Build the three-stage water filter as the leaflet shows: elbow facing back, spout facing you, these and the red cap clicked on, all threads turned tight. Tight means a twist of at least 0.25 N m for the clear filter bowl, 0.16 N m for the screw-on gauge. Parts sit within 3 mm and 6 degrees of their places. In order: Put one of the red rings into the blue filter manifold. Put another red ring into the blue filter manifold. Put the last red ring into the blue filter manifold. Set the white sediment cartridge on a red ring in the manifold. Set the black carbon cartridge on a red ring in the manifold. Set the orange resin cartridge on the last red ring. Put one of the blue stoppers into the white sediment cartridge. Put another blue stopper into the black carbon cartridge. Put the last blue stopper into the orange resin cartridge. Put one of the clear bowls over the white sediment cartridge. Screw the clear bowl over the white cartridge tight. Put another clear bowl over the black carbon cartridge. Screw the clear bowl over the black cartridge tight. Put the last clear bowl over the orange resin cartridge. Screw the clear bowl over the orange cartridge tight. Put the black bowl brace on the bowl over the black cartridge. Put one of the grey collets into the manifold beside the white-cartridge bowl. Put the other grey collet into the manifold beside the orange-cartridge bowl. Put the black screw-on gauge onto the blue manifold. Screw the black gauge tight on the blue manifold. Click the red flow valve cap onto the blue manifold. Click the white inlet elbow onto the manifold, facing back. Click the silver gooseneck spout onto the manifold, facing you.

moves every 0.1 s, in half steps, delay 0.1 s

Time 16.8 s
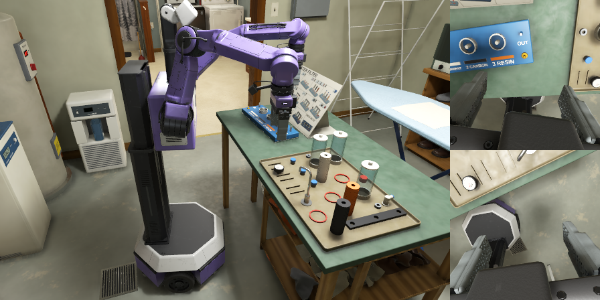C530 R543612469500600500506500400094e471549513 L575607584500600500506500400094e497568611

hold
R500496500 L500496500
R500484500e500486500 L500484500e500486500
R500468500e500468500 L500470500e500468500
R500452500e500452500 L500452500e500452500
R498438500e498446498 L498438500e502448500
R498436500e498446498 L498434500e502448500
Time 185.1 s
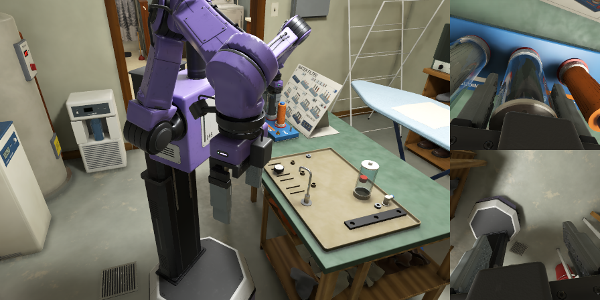C530 R506582348500600500448500415094e473519425 L561652627500600500560500420068e569550558

L500500500500348500500
L500500500500348500500e515516493
L498500500500348500500
L500500500500348500500
L500500500500350500500e511514494
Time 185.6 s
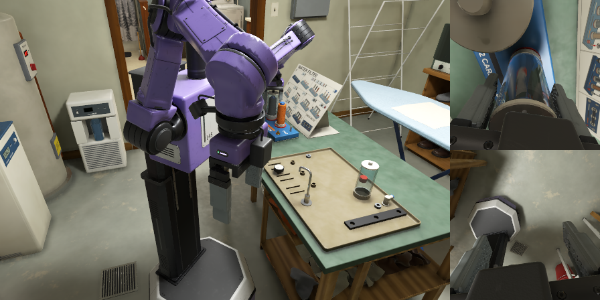C530 R506582348500600500448500415094e473519425 L561652627500600500599500517068e571553557

L500500498500350500500
L500500498500348500500
L500500500500348500500
L500500500500348500500e509512496
L500500500500356500500
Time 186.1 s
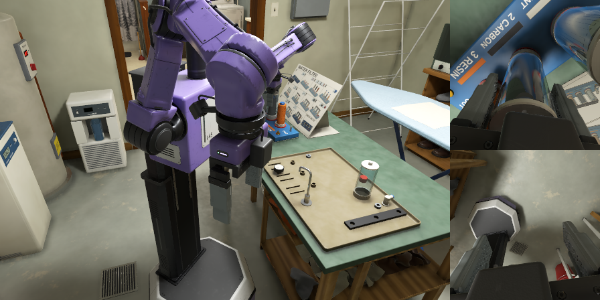C530 R506582348500600500448500415094e473519425 L561652627500600499530501595068e573555556

L500500500500398500500
L500500500500444500500
hold
hold
hold
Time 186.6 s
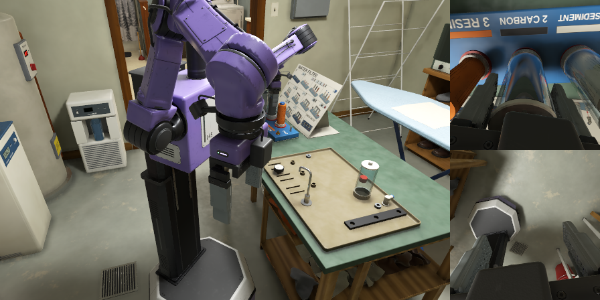C530 R506582348500600500448500415094e473519425 L561652627500600499485501599068e574556556

hold
L500498500500502500487
L500498500500512500500
L500500500500552500500
L500500500500596500500e498496500
L500500500500628500500
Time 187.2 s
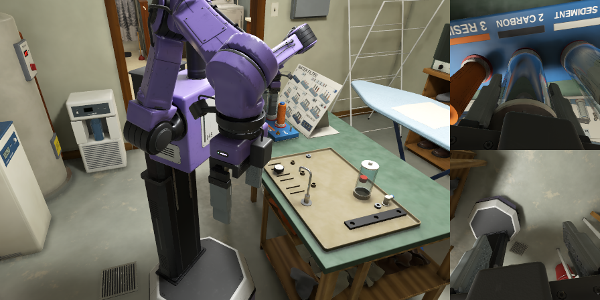C530 R506582348500600500448500415094e473519425 L561652627500600499509501600058e573556556

L500500500500642500500
L500500500500646500500e495492503
L500500500500648498500
L500500500500646498500
L500500500500646498500e491490506
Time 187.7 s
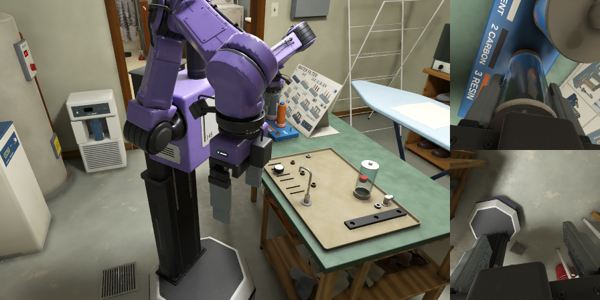C530 R506582348500600500448500415094e473519425 L561652627500600500585500552058e572554556

L500500500498646498500
L500500500498648500500
L500500500498648500500
L500500500498648500500e487488507
L500500500498648500500
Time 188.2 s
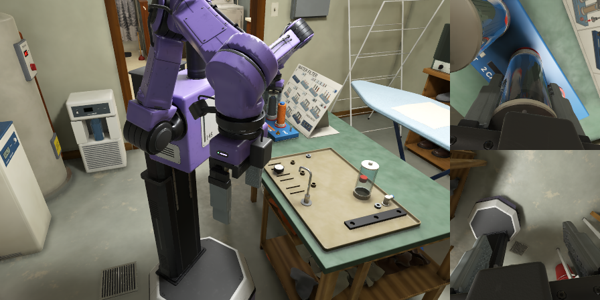C530 R506582348500600500448500415094e473519425 L561652627500600500587500451058e570552558

L500500500498648500500
L500500500498648500500e484484510
L500500500498648500500
L500500500498646500500
L500500500498646500500e480484512
